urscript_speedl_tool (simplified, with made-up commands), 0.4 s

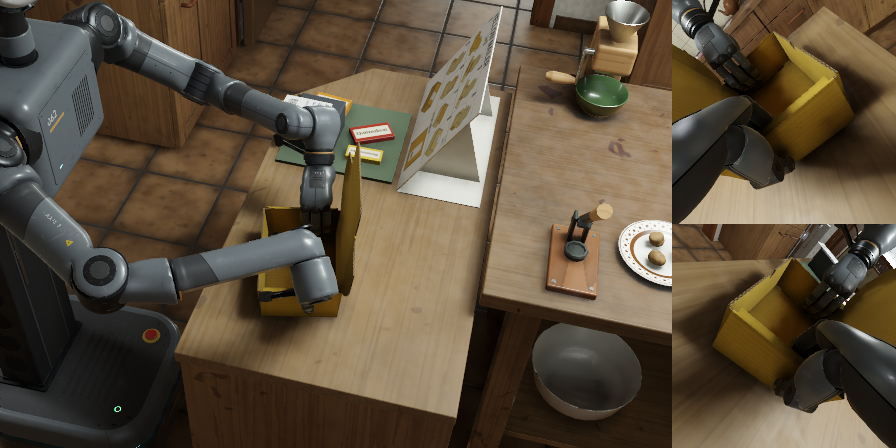R 2 1343 1083, 5 100 0, -1 0 100, 3, tips 17 41 121, 25 61 123, 6 61 123, -14 61 120. L 3 1353 1313, 5 100 -2, 2 2 100, 3, tips 16 -39 122, 25 -59 124, 6 -59 124, -14 -59 121. Base. Camera 2179, 3 72 70, 100 -4 0

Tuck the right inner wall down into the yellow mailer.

right: speedl(in_tool([0.000, 0.000, -0.010, 0.00, 0.00, 0.00]), a=5)
right: rq_move(255)
right: set_thumb([-0.004, -0.031, 0.019])
right: set_index([0.003, 0.018, 0.007])
right: set_middle([0.000, 0.009, 0.004])
right: set_ring([0.000, 0.003, 0.002])
left: speedl(in_tool([0.000, 0.000, 0.000, 0.00, 0.00, 0.00]), a=5)
left: rq_move(231)
left: set_thumb([-0.007, 0.045, 0.017])
left: set_index([0.002, -0.030, 0.009])
left: set_middle([0.000, -0.019, 0.006])
left: set_ring([0.000, -0.014, 0.002])
set_base([0.000, 0.000, 0.002])
